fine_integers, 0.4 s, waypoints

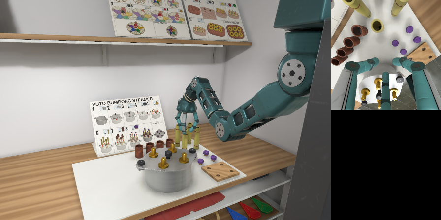R 594 204 176, -2 0 -100, -77 -64 1, 37, tips 0 -27 153, 23 13 152, -23 13 152. Base. Camera -419 351 573, 96 -4 -28, -4 -100 2
59362,20396,17609,28440,-13248,-266,3691,0,-2722,15279,2302,1329,15237,-2292,1324,15242,0,0,0

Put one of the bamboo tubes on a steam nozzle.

68722,19171,16425,27622,-15071,66,4111,0,-2884,15208,2452,1442,15190,-2476,1456,15212,3,0,-2
